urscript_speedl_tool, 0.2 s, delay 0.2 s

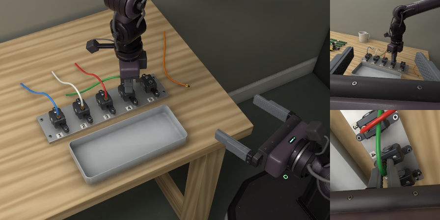R -40 1015 902, 1 100 0, -12 0 99, 7. L 184 752 597, -74 7 67, 67 2 74, 110. Camera 1084, 4 78 63, 100 -5 0

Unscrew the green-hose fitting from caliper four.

speedl(in_tool([0.000, 0.000, 0.000, 0.00, 0.00, 0.00]), a=5) # right
rq_move(200) # right
speedl(in_tool([0.000, 0.000, 0.000, 0.00, 0.00, 0.00]), a=5) # left
rq_move(0) # left
